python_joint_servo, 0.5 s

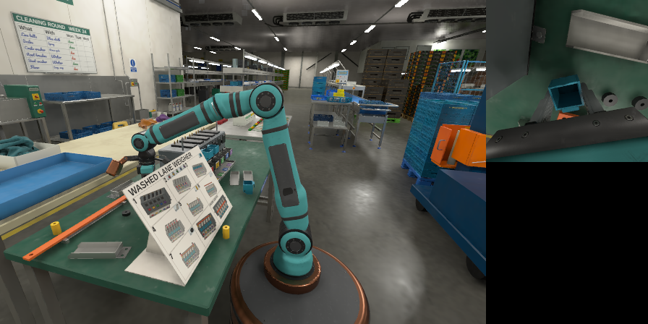R joints -66 10 104 0 65 -25, 332 615 40, 0 0 -100, -100 -1 0, 49. Base. Camera -708 437 531, 91 -23 -34, -24 -97 2
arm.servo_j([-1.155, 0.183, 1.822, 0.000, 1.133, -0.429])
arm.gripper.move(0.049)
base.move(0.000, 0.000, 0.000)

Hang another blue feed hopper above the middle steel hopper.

arm.servo_j([-1.155, 0.143, 1.698, 0.001, 1.300, -0.386])
arm.gripper.move(0.039)
